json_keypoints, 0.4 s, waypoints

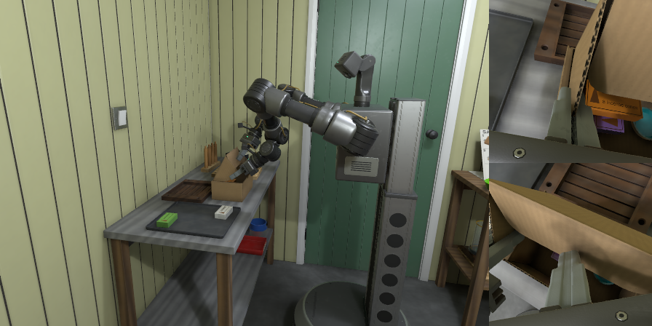R 577 -9 176, 45 40 -80, 67 -75 0, 0. L 571 101 117, 80 3 -60, 3 -100 -1, 2. Base. Camera 148 1344 522, 28 -93 -25, -96 -28 0
{"right": {"points": [522.9, -57.4, 271.8, 570.1, -1.9, 175.9, 583.4, -16.8, 176.0]}, "left": {"points": [475.2, 97.5, 188.8, 571.8, 90.1, 117.1, 571.1, 112.2, 117.3]}, "base": [0.0, 0.0, 0.000]}

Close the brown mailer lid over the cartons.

{"right": {"points": [536.1, -54.8, 264.8, 586.9, -0.9, 169.9, 599.6, -16.3, 170.0]}, "left": {"points": [474.8, 97.3, 189.2, 571.5, 91.0, 117.9, 571.0, 110.9, 118.1]}, "base": [0.1, 0.0, 0.000]}
